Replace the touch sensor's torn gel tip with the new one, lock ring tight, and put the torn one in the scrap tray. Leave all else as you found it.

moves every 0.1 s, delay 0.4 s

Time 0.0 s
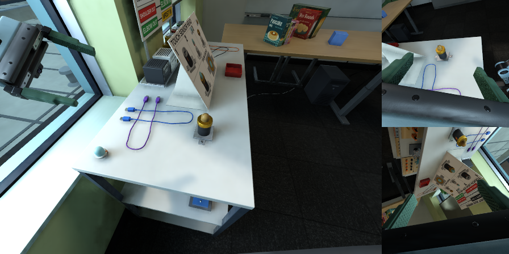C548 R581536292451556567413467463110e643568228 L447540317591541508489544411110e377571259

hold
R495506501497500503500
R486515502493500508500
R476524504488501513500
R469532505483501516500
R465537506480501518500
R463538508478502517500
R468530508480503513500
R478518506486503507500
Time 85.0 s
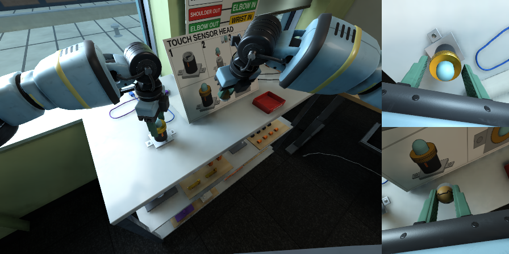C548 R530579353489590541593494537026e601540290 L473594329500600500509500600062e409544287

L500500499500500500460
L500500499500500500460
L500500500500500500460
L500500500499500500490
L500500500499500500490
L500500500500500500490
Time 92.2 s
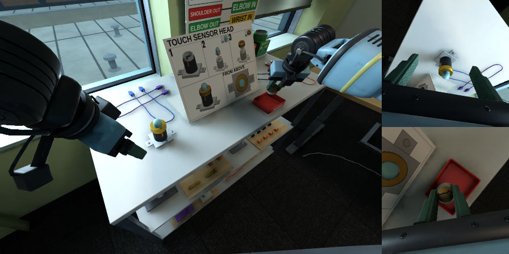C548 R584589376505591541599500488026e613545283 L463571295509594533413492549090e383532270

R507517503
R508524503
R506525502
R504520500
R501515500
R500511500
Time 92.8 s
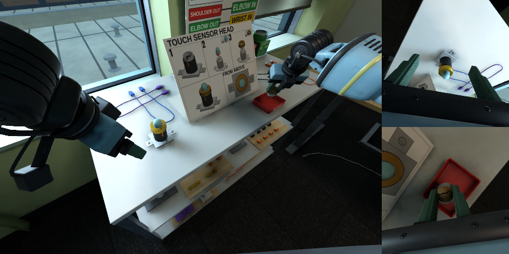C548 R585593376505591541599500488026e613547283 L463571295509594533413492549090e383532270

R500509500
R500505500
hold
hold
R500501500
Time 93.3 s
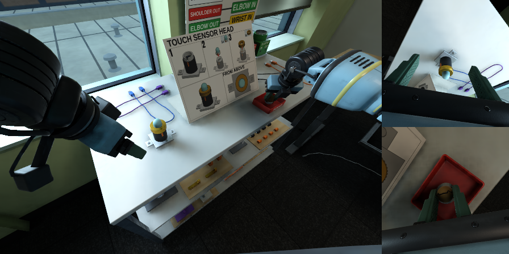C548 R587603377505591541599500488026e613551283 L463571295509594533413492549090e383532270

hold
R500501500
hold
hold
R500501500500501500522
hold
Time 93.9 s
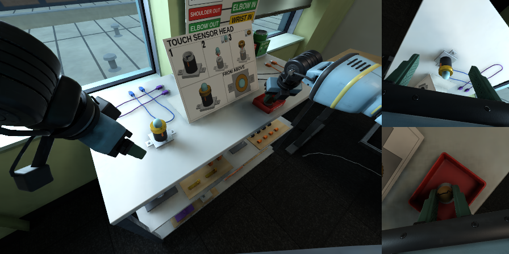C548 R587604377505591541599500488026e613552283 L463571295509594533413492549090e383532270

R500501500500500500500
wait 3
R500494500
R500484500
R499472498500500500503
R499462494
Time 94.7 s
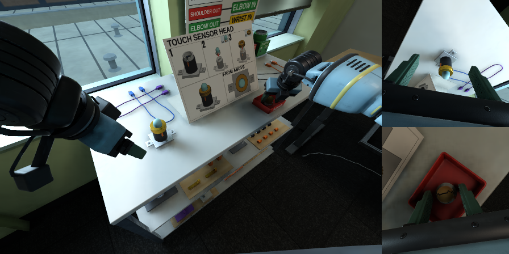C548 R587605377505591541599500488048e613552283 L463571295509594533413492549090e383532270

R499458487500500500515
R497462477
R496465470501500499511
R496468469e519485482
R497474474501500500505
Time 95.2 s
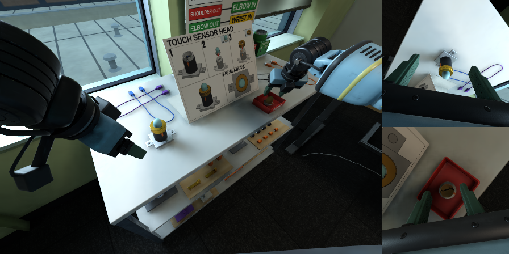C548 R587593376505591541599500488051e614547282 L463571295509594533413492549090e383532270

R497482481
R498490489
R499495496
hold
hold
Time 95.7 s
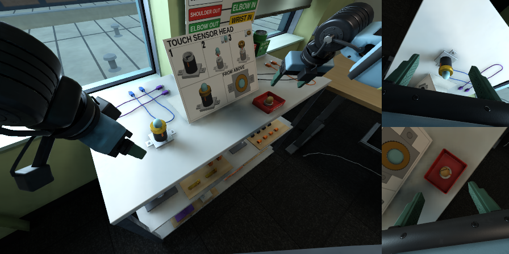C548 R585575361506590543599499488080e623540274 L463571296510594533413492549090e383532271

hold
hold
hold
hold
hold
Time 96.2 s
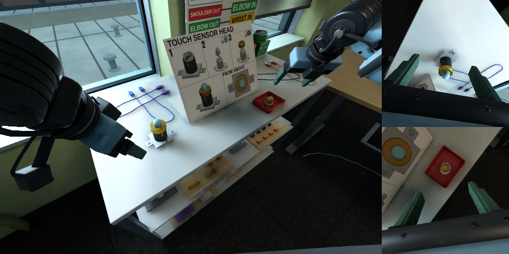C548 R584572358506590543599500488080e624539273 L463571295509594533413492549090e383532270

hold
hold
hold
hold
hold
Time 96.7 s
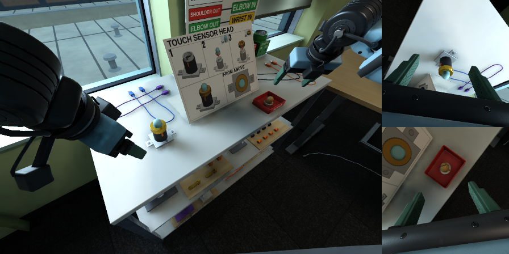C548 R584572358506590543599500488080e624539273 L463571295509594533413492549090e383532270

done
